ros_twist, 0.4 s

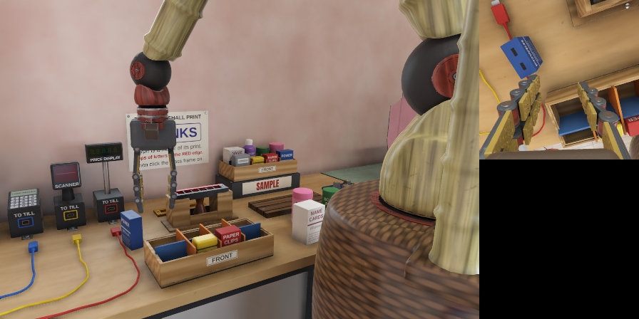R 546 147 920, 0 1 -100, -57 -82 -1, 51. Camera -69 573 1179, 64 -74 -22, -75 -66 1

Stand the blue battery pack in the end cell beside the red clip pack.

twist: {linear: {x: 0.111, y: 0.049, z: -0.002}, angular: {x: -0.05, y: 0.01, z: 0.90}}
gripper: {position: 0.051}
